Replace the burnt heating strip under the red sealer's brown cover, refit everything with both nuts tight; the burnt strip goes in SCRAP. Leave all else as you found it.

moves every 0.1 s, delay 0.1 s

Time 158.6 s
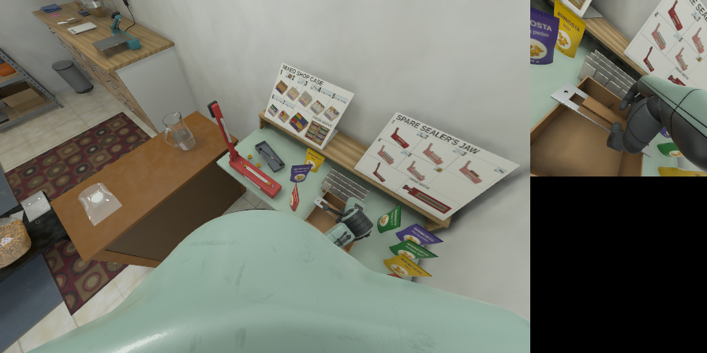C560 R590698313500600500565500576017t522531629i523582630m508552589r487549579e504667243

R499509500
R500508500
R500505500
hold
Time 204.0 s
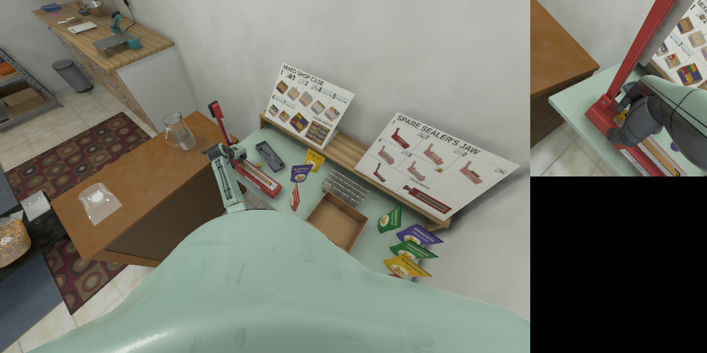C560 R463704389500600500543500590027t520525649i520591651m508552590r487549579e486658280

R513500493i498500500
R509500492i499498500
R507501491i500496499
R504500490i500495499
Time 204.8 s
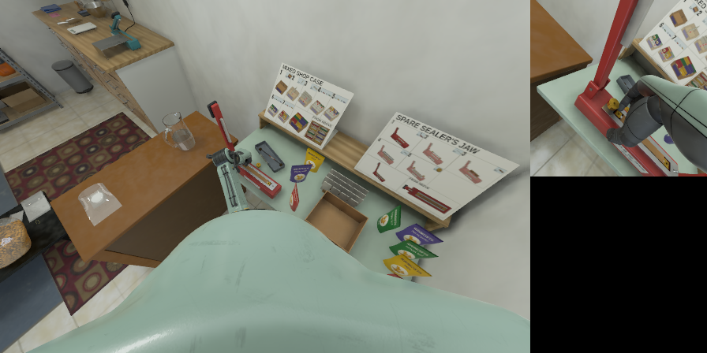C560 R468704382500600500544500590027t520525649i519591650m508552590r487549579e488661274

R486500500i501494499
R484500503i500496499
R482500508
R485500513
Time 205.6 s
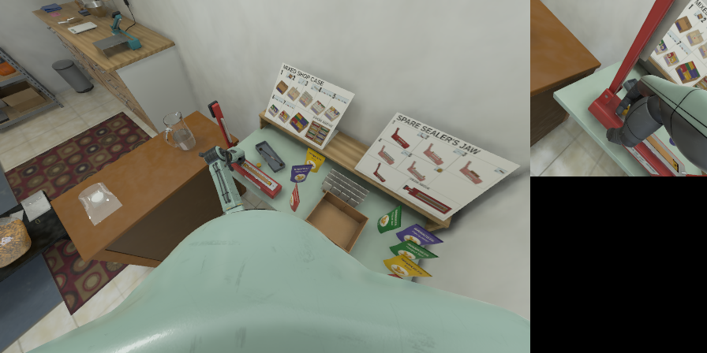C560 R459704386500600500544500590023t520525649i520582649m508552590r487549579e484658280

R510500509i498508501
R513500506i498508501
R516501501
R515501497i498504500
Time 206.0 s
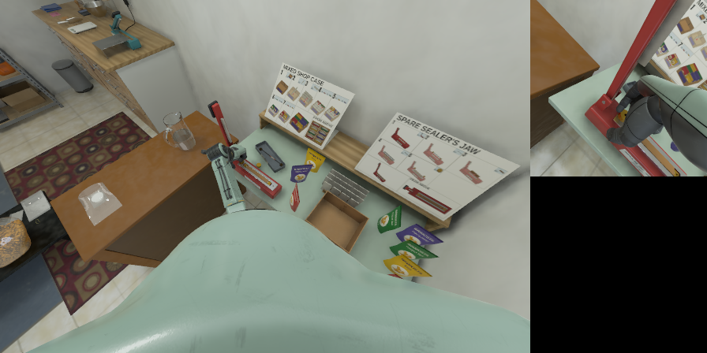C560 R463704389500600500543500590027t520525649i520591651m508552590r487549579e486658280

R509500497i498500499
Ri499497499
Ri500496499
Ri500495500
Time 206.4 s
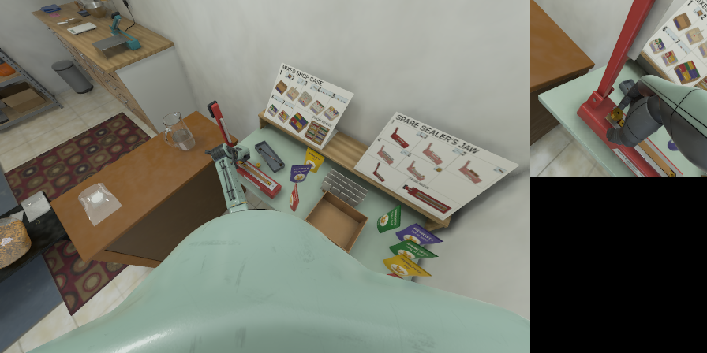C560 R466704389500600500544500590029t520525649i519593650m508552590r487549579e487658280

R500500499i500494500
R504500496i500494500
R507500492i500493499
R507500489i501492499
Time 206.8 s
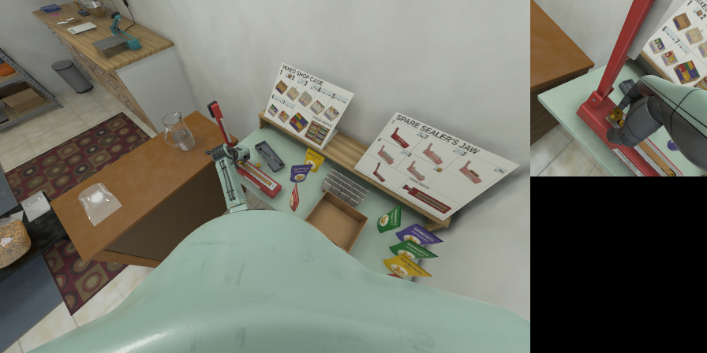C560 R467704388500600500544500590028t520525649i519592651m508552590r487549579e488659278

R504500488i501491499
R500500488i501491499
R496501490i501491499
R491500493
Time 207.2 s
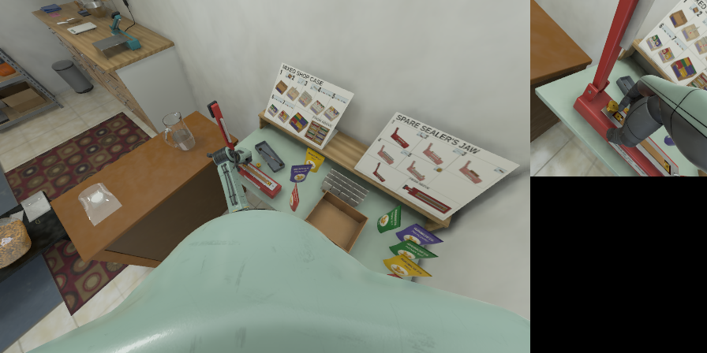C560 R468704383500600500544500590026t520525649i519588650m508552590r487549579e489661274

R488500495
R486500499i500496499
R484500503
R486500507i499502500
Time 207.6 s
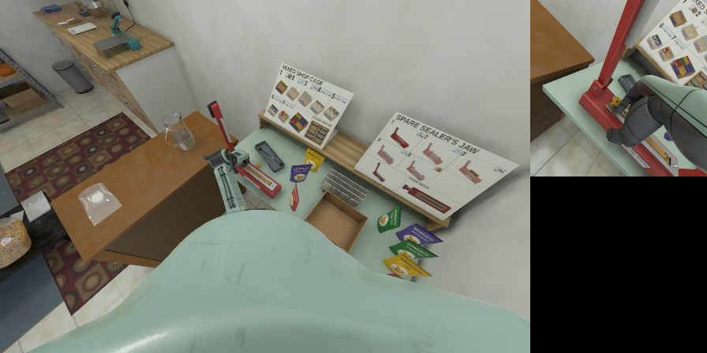C560 R464704382500600500544500590022t520525649i520580649m508552590r487549579e487660275

R489501510i499505501
R493501511i499507501
R497500512i498508502
R501500512i498509502
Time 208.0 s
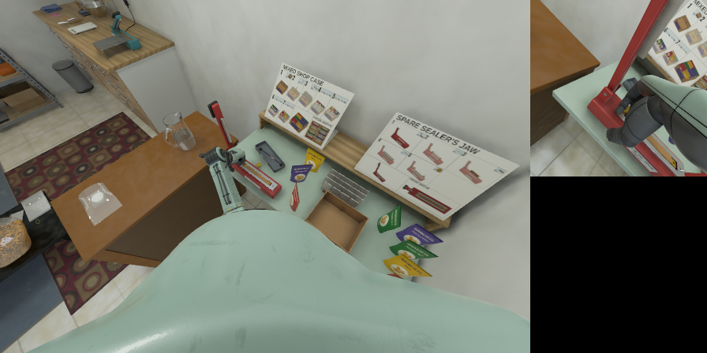C560 R460704385500600500544500590022t520525649i520580649m508552590r487549579e485658279

R505500511i498510501
R510500508i498510501
R513500505
R515500501i498506500
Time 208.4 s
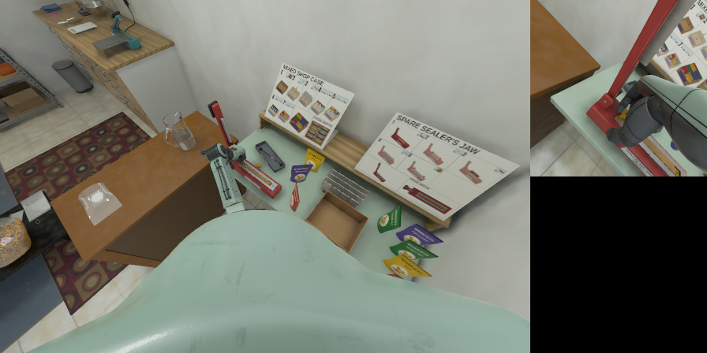C560 R461704389500600500543500590026t520525649i520588650m508552590r487549579e485657281

R514501497
R509501497i499499500
Ri500497500
Ri500495500
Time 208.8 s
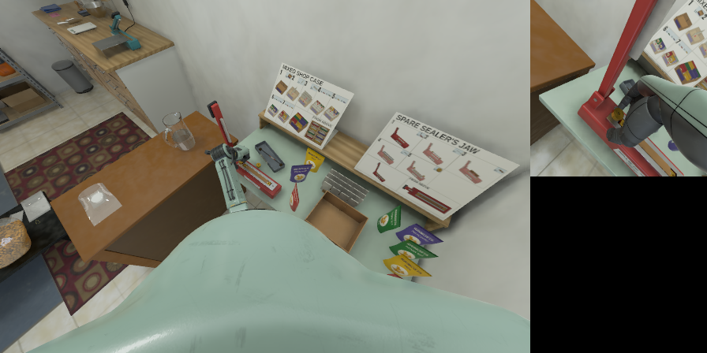C560 R466705389500600500544500590029t520525649i518594650m508552590r487549579e487658280

Ri500495499
R501499499i501494499
R504499496i501493499
R507500492
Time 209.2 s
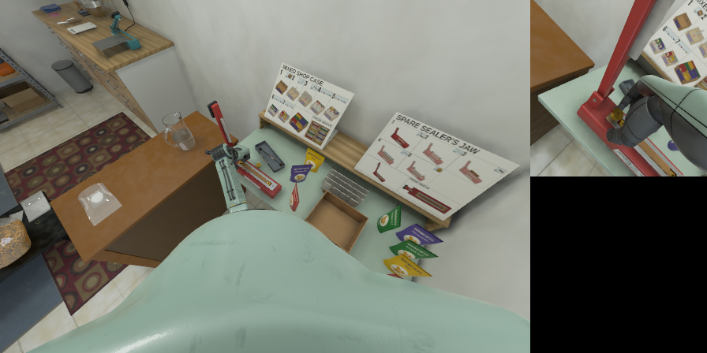C560 R466704389500600500544500590028t520525649i519592650m508552590r487549579e487659279

R507500489i500492499
R504500488i501492499
R499500488i501491499
R495500489
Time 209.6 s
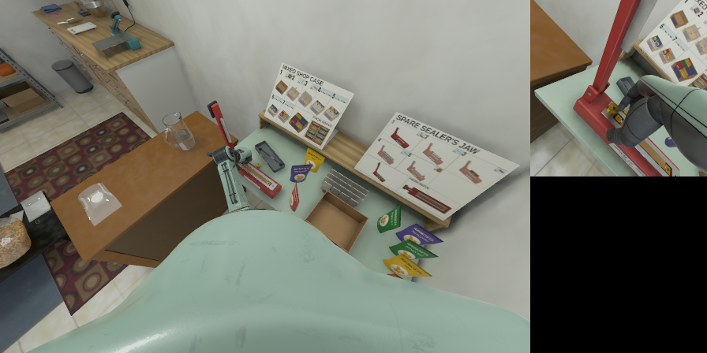C560 R469704385500600500544500590027t520525649i519590650m508552590r487549579e489660275

R492500492i501492500
R489500495i501493500
R492499494
R497497493i500498500
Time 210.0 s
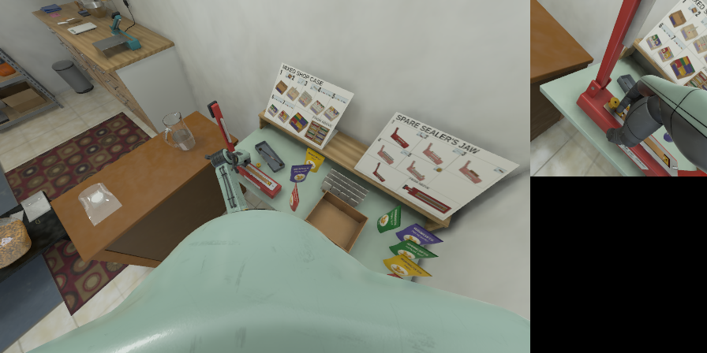C560 R466704381500600500544500590023t520525649i520582650m508552590r487549579e488661273

R501493494i500502500
R501488496i499505500
R501491498
hold
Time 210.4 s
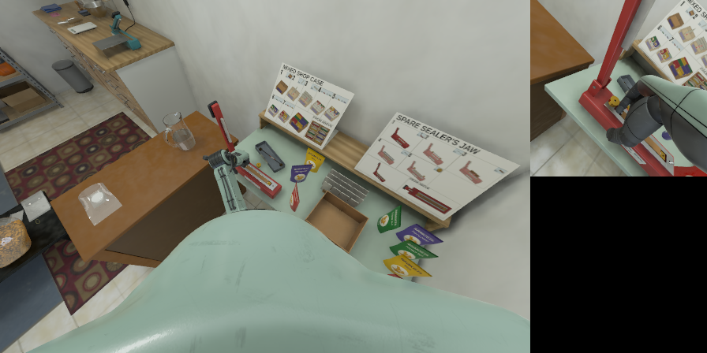C560 R466701379500600500544500590024t520525649i520585650m508552590r487549579e489662272

hold
R500497501i500501500
R501493501500499500500
R503494502500497500500
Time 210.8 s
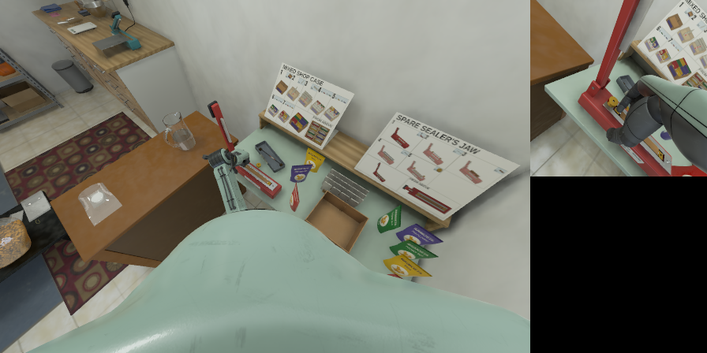C560 R466700379500600500544500590025t520525649i520587650m508552590r487549579e489661272

R506497504500494500500
R510500507500491500500
R513500510500488500500
R516500512500484500500
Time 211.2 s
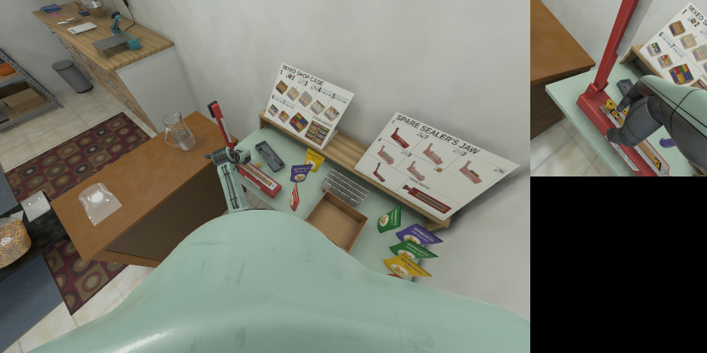C560 R470699381500600500533500594025t520525649i520587650m508552590r487549579e491662272

R518500513500482501500
R519500513500482501500
R519500513501482500500
R519500514501482500500
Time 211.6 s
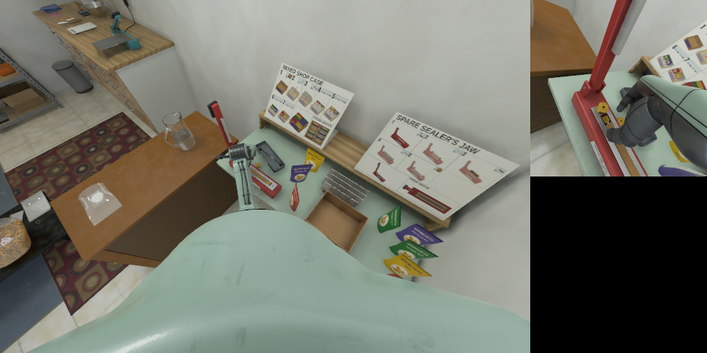C560 R477699387500600499506501600025t520525649i520587650m508552590r487549579e496661275

R518500514500482500500
R517502513500482500500
R516504511501482501500
R514508509501482501500
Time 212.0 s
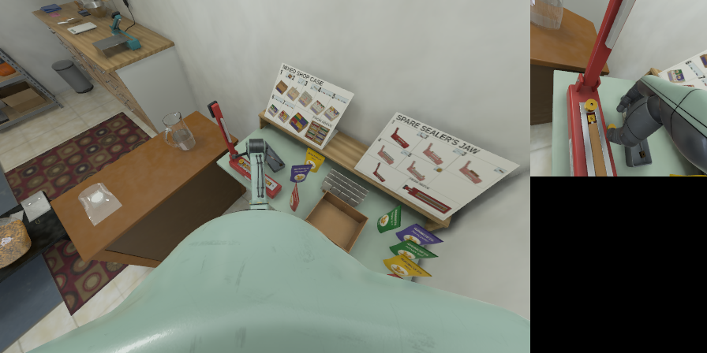C560 R485699393500600500478500598025t520525649i520587650m508552590r487549579e500659281

R511512508500482500500
R508517506500482500500
R506520504500482500500
R505520503500483500500
